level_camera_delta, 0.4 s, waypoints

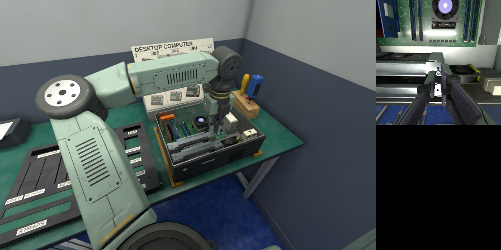R 98 400 399, 0 100 0, 93 0 37, 8. Base. Camera 513, 0 69 72, 100 0 0

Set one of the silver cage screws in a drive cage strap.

R500504500500501499492 B500501500
